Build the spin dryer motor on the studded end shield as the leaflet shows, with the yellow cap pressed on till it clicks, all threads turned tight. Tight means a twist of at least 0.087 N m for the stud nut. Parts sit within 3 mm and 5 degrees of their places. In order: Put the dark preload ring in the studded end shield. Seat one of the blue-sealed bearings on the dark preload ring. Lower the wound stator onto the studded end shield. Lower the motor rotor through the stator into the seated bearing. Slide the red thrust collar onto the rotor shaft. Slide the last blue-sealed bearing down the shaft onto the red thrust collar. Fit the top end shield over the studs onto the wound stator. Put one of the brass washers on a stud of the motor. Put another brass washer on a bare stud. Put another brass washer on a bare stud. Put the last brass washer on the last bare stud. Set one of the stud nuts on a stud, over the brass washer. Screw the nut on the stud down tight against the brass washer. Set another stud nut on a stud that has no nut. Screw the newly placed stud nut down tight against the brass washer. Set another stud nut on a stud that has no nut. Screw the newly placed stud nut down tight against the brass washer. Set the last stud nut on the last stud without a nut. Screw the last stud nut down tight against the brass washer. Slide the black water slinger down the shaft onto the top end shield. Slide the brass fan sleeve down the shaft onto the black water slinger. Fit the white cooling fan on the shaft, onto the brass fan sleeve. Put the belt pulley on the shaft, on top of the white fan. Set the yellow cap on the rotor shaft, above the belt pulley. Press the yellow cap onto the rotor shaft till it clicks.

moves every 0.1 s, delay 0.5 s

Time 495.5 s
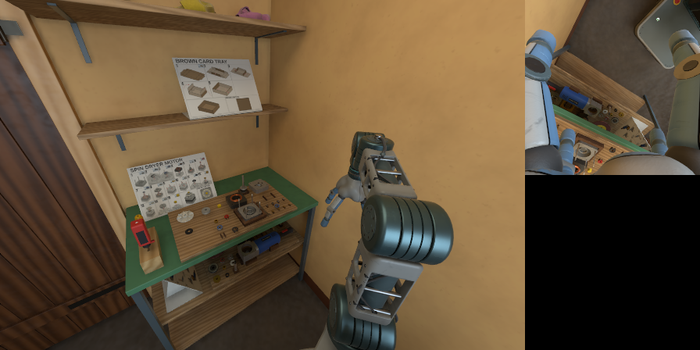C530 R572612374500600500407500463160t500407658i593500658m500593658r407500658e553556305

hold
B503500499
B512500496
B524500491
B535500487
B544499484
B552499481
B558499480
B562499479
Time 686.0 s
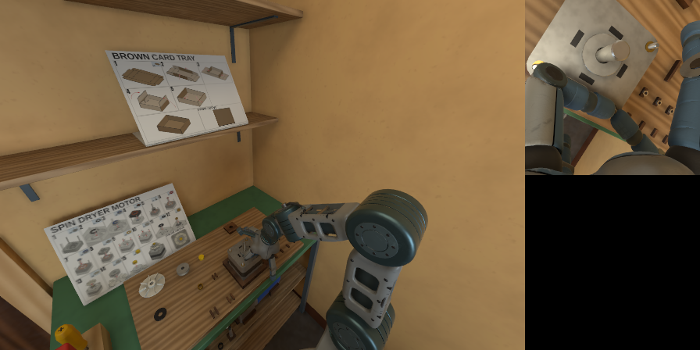C530 R495658372478591534583500555001t500490627i603500653m500511628r398500654e548556307

R499501501500521500500
R499501501500515500500
R499501501500507500500
hold
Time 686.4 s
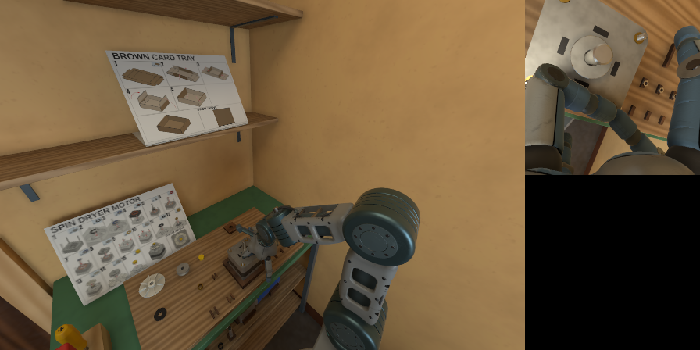C530 R495658373486591538594500535000t500492625i598500655m500508626r400500655e546556308

hold
Rt500508492m500486484
Rt500503498m500495496
Rt500499500m500501500
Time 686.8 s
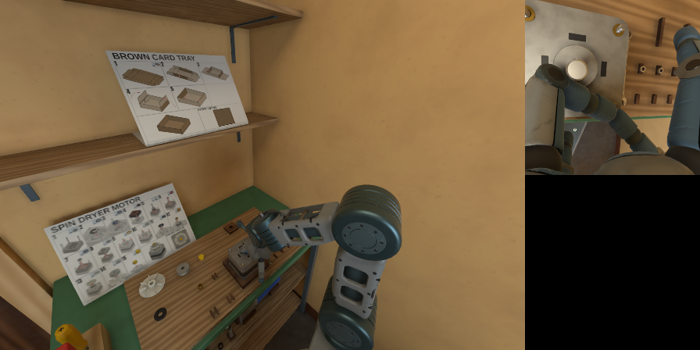C530 R496658373497591541600500507000t500492625i598500656m500508626r403500656e542556310

Rt500496500m500504500
Rt500494500i502500499m500506500r498500499
R500501501t500494501i513500493m500507501r487500493
Rt500496502i518500489m500506502r485500492
Ri517500489m500503501r481500489
R500500500500498500500i514500490r487500491
R500500500500485500500i510500493m500499500r488500491
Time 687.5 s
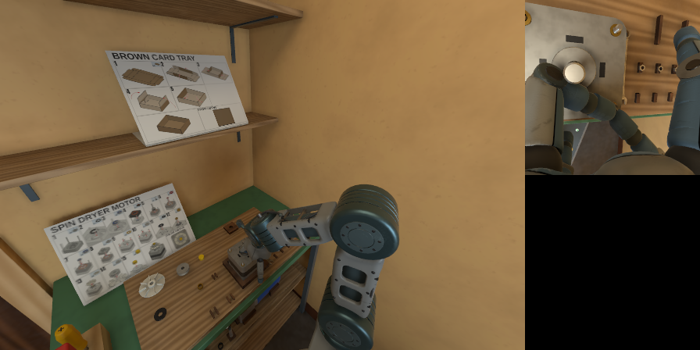C530 R495658373498591541600500505001t500490625i598500656m500510626r403500656e541556310

R500500500500471500500i507500494r493500494
R501500499500465501500i504500496r495500495
R500500500500466501500
R500500500500479500500
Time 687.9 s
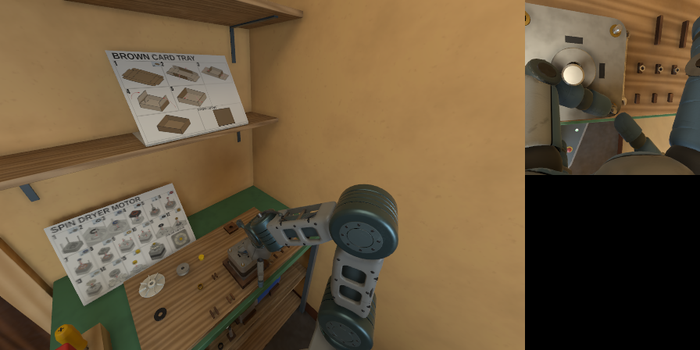C530 R495658373498591541600500506012t500485627i614500646m500516627r386500647e541556310

hold
R500499500499499501500
hold
R500500500500500500500
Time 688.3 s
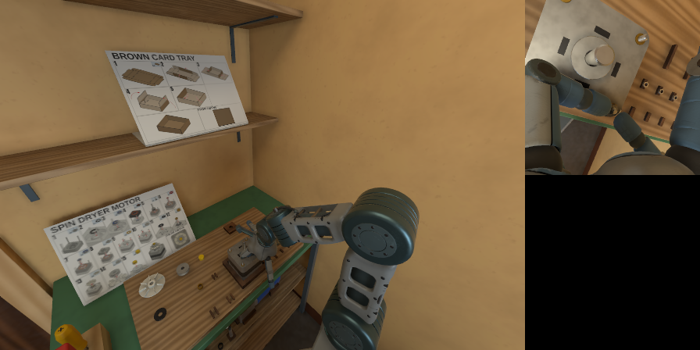C530 R495658373482591537589500545011t500485627i623500639m500515627r377500639e546556307

hold
hold
Rt500505500m500495500
hold
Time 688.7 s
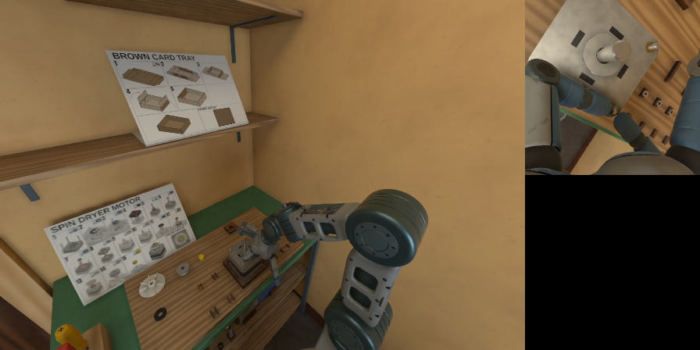C530 R495658373477591533583500556011t500485627i624500639m500515627r376500639e548556307

Rt500505500m500495500
Rt500505500m500495500
Rt500505500m500501500
Rt500505495i499500501m500492492r501500501
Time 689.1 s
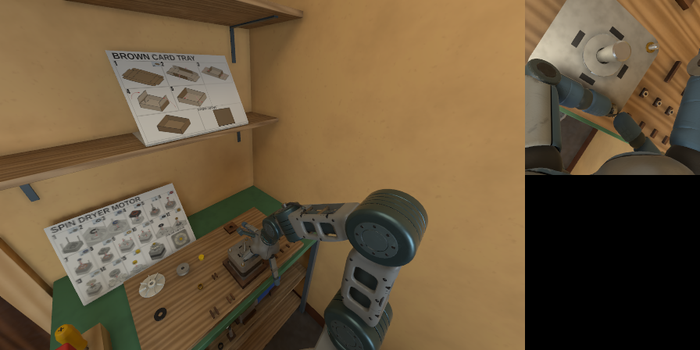C530 R495658372477591534583500556011t500485627i624500639m500515627r376500639e548556307

Rt500509488i496500503m500484481r504500504
R501501501t500512483i493500506m500478472r507500506
Rm500478474r507500506
Ri493500505r507500506
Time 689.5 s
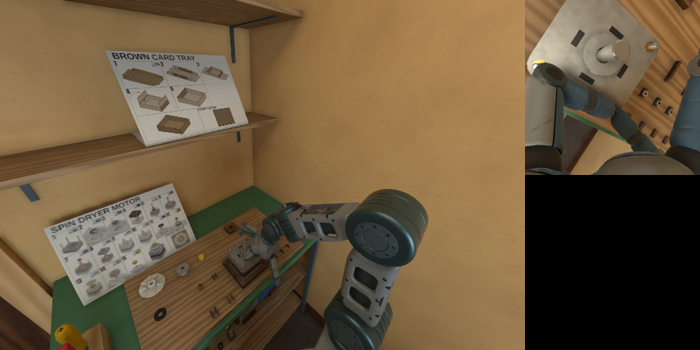C530 R495658372477591534583500556001t500490628i624500639m500511629r376500639e548556307

Ri493500505r507500505
Ri493500505r506500505
Ri493500505r505500504
Ri493500505r506500504
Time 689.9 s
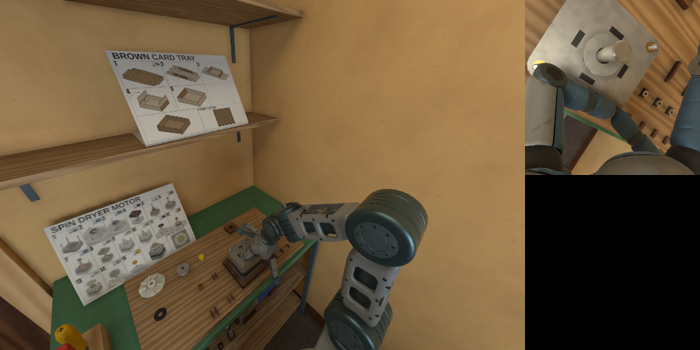C530 R495658372477591534583500556001t500491627i620500641m500511628r379500641e548556307

Ri493500504r503500502
Ri494500503r501500500
R500500500500501500500i496500502r501500500
R500500500500504500500i495500502r502500501
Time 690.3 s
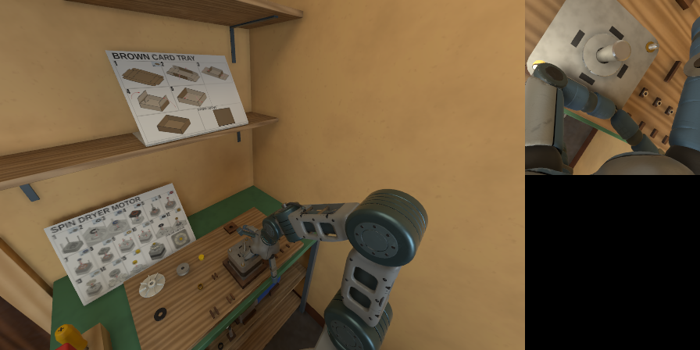C530 R495658372477591534583500556001t500490627i611500648m500511628r388500648e548556307

R500500500500508500500i495500503r506500503
R500500500500514500500i495500502r506500504
R500500500500519500500
R500500500500521500500r504500502
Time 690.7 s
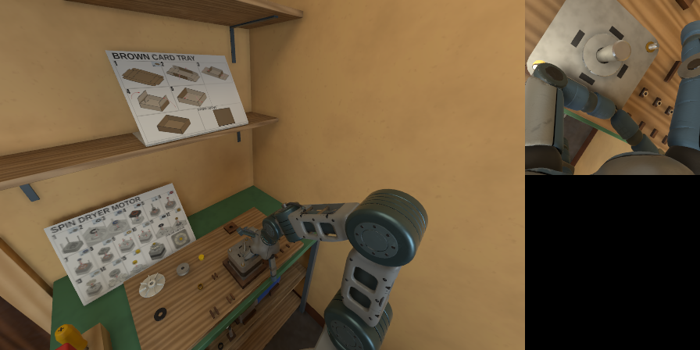C530 R495658373477591534583500556001t500490627i603500653m500511628r392500651e548556307

R500500500499521501500t500511489m500479473r500500499
R500501500499521501500
R500501500500520500500t500512490m500478472r501500500
R499501500500512500500m500478471r504500502
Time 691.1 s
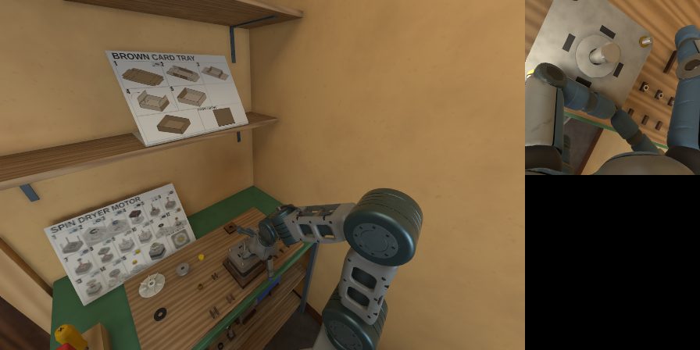C530 R495658373483591537591500542000t500491626i598500656m500511628r397500654e547556307

hold
Rm500481477
R500502501500500500500
Rm500481476
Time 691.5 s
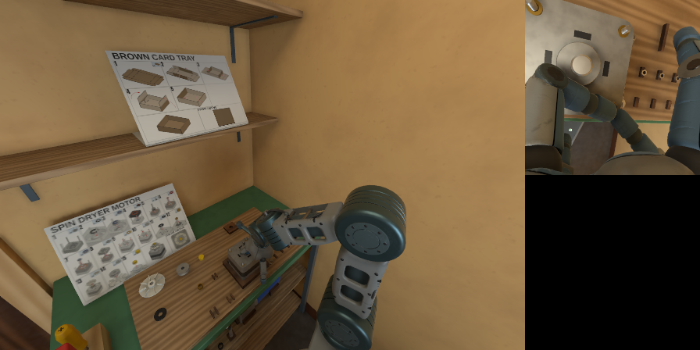C530 R496658373495591540599500512000t500492625i597500656m500511629r398500654e543556309

hold
R500500500500500500500
hold
hold
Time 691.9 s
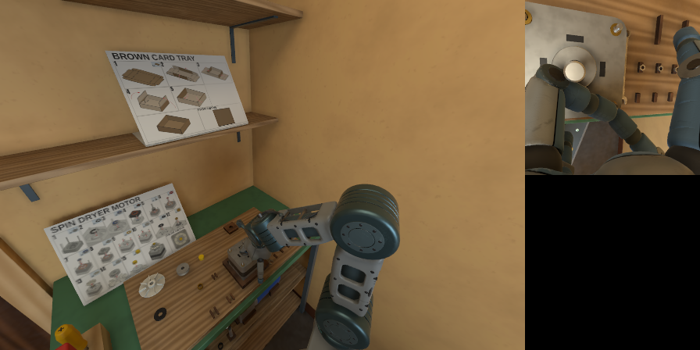C530 R495657373498591541600500505000t500493626i597500656m500508626r402500656e541556310

hold
R500501501t500510490m500483479
R500502501499499500500t500504496m500492492
Rt500499500m500501500
Rt500497500m500503500
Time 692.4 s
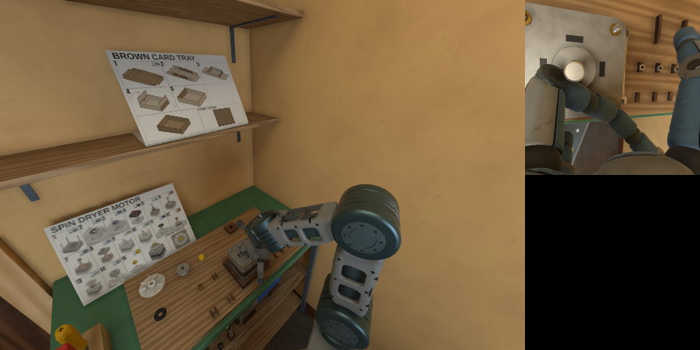C530 R496657372498591541600500505000t500493626i597500656m500508627r402500656e542556310

Rt500495500m500505500
Rt500493501i511500494m500508501r489500494
Ri518500490m500507501r483500490
Rm500504501r482500489
R499500500500498500500t500499501i513500491r484500489
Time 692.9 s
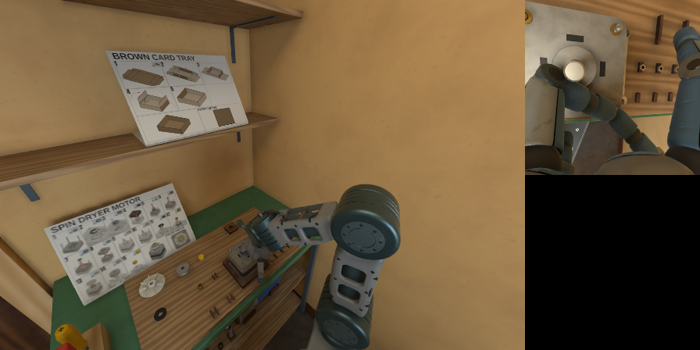C530 R496658373498591540600500505000t500492626i597500656m500508626r402500656e542556310

R499500501500485500500i511500491r488500491
R500500501500471500500i509500492m500499500
R501499500500465500500r496500496
R500499499500467501500
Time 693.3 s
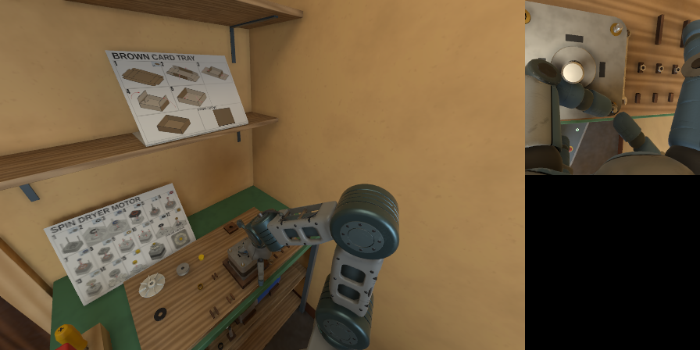C530 R496658373498591540600500506011t500485627i609500650m500515627r391500650e541556310

R500499500500479501500
Rr499500499
hold
hold
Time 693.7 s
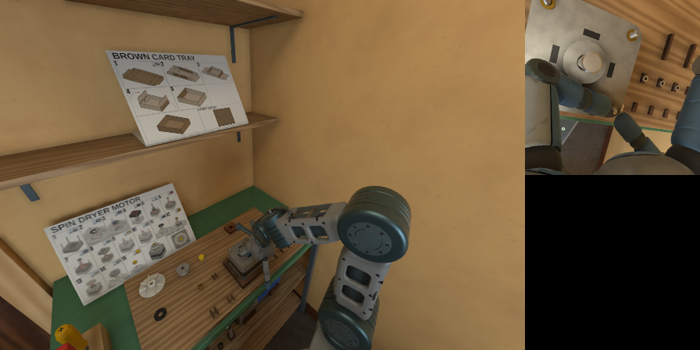C530 R495658373487592538594500534012t500484627i621500640m500516627r378500640e544556308

hold
R500501500500500500500
Rt500505500i501500500m500495500
hold
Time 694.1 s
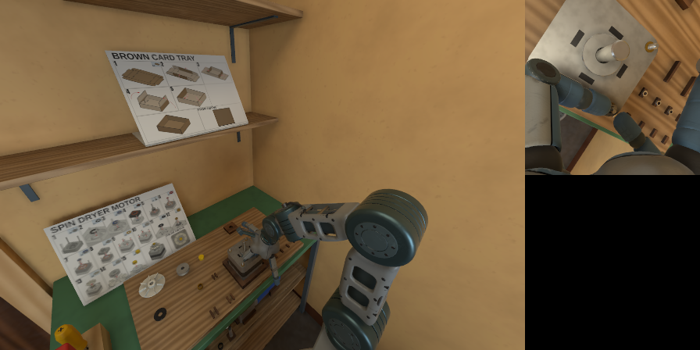C530 R495658373477591534583500556011t500484627i623500638m500515627r377500639e548556307

Rt500505500m500495500
Rt500505500m500495500
Rt500505500m500501500
Rt500502497i499500501m500495495
Rt500507490i497500503m500487485r503500502
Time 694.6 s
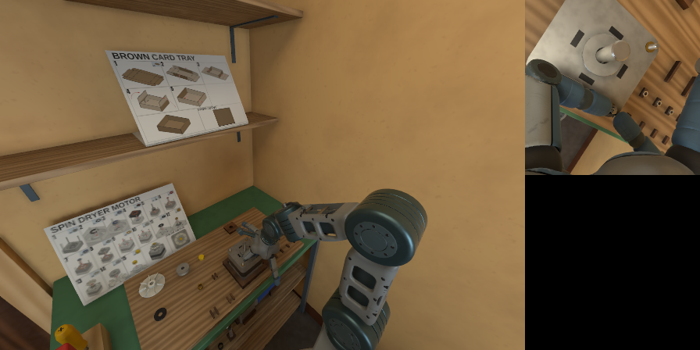C530 R495658373477591534583500556007t500487627i624500638m500513627r376500639e548556307

Rt500511485i493500506m500480476r506500505
Rt500513485i493500506m500479475r507500506
Rt500513486i493500506m500480477r507500505
Rt500511488i493500505m500482481r507500505
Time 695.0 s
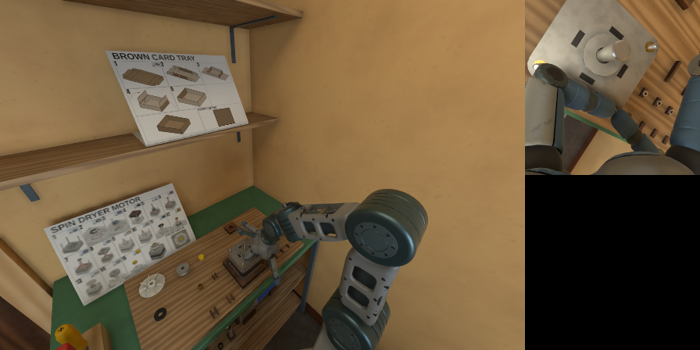C530 R495658373477591534583500556001t500491629i624500638m500511629r376500639e548556307

Rt500509491i493500505m500485485r507500505
Rt500507493i493500505m500488489r507500505
Ri493500505m500489490r507500505
Ri493500505r507500504
